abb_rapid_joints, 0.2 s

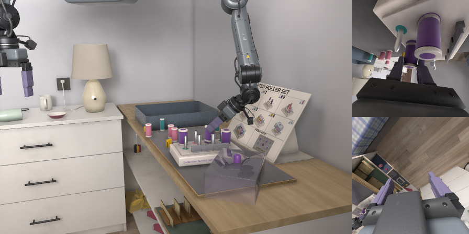R joints 77 10 -98 66 -75 -8 146, 532 -56 332, 0 0 -100, 0 -100 0, 94. L joints -5 67 -71 61 -28 49 -21, 60 471 122, -6 -71 -71, 100 -8 0, 37. Torso joints 712. Base. Camera 1366 611 484, -95 -21 -24, -21 98 -1
T_ROB_R: MoveAbsJ [76.9,10.4,-98.1,66.4,-75.4,-7.6,146.0], vmax, fine, tool0;
T_ROB_R: g_MoveTo 94.0;
T_ROB_L: MoveAbsJ [-4.8,67.4,-70.6,61.3,-27.7,48.7,-20.7], vmax, fine, tool0;
T_ROB_L: g_MoveTo 37.0;
Set_torso [711.8];
Set_base [0.0,0.0,0.0];

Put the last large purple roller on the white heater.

T_ROB_L: MoveAbsJ [-3.9,66.1,-71.4,59.4,-28.1,49.3,-21.3], vmax, fine, tool0;
T_ROB_L: g_MoveTo 52.0;
